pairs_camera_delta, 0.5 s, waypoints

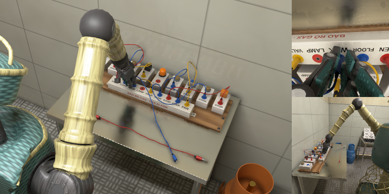R -78 -76 1805, 21 48 85, -69 -55 48, 13. Base. Camera 2198, 4 -69 -72

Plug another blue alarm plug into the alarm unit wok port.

position x=+0 y=+17 z=+15 rotation rx=-0.3 ry=+0.0 rz=-0.1 grip=-6 | base forward=+0 left=+0 turn_left=+0.0
